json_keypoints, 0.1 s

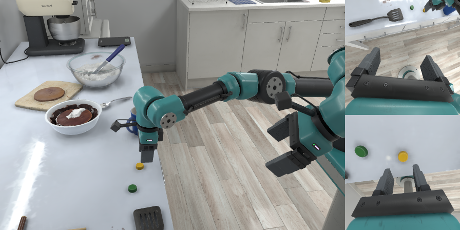R 849 -2 60, 10 1 -99, 6 -100 0, 46. L 584 319 299, 57 -33 -75, -37 -92 12, 94. Camera 860 800 691, -10 -85 -52, -99 12 1
{"right": {"points": [836.8, -2.6, 179.2, 847.1, 31.0, 59.9, 851.2, -34.7, 59.9]}, "left": {"points": [515.9, 358.1, 389.7, 563.1, 266.1, 306.3, 605.1, 371.1, 292.1]}}

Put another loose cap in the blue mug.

{"right": {"points": [838.5, -3.7, 168.2, 849.0, 29.9, 48.9, 853.0, -35.9, 48.9]}, "left": {"points": [515.9, 358.2, 389.7, 563.0, 266.1, 306.3, 605.0, 371.1, 292.1]}}
